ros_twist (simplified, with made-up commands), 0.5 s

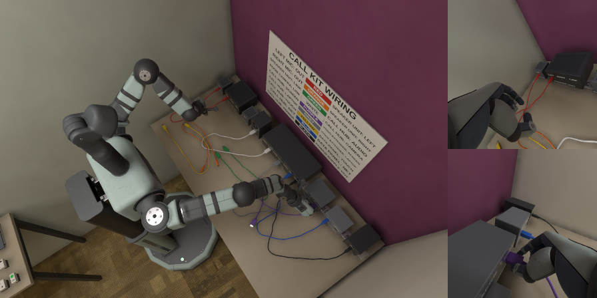R 623 -449 52, 54 -3 -84, -8 -100 -1, 7, tips 10 26 103, 13 52 105, 6 38 53, -8 37 47. L 479 187 205, 20 -7 -98, -34 -94 0, 10, tips 14 -23 91, 15 -55 92, 6 -37 62, -9 -34 55. Base. Camera 211 -556 1411, 17 39 -91, 82 -56 -9

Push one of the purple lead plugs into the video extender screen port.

right_twist: {linear: {x: 0.004, y: 0.000, z: -0.001}, angular: {x: 0.00, y: 0.00, z: 0.00}}
right_gripper: {position: 0.000}
right_thumb: {thumb_x: -0.004, thumb_y: -0.001, thumb_z: 0.000}
right_index: {index_x: 0.000, index_y: 0.000, index_z: 0.000}
right_middle: {middle_x: 0.000, middle_y: 0.000, middle_z: 0.000}
right_ring: {ring_x: 0.000, ring_y: 0.000, ring_z: 0.000}
left_twist: {linear: {x: 0.001, y: 0.000, z: 0.000}, angular: {x: 0.00, y: 0.00, z: 0.00}}
left_gripper: {position: 0.013}
left_thumb: {thumb_x: 0.002, thumb_y: 0.006, thumb_z: 0.008}
left_index: {index_x: -0.002, index_y: -0.008, index_z: 0.010}
left_middle: {middle_x: 0.000, middle_y: 0.000, middle_z: 0.000}
left_ring: {ring_x: 0.000, ring_y: 0.000, ring_z: 0.000}
cmd_vel: {linear: {x: 0.000, y: 0.000}, angular: {z: 0.000}}
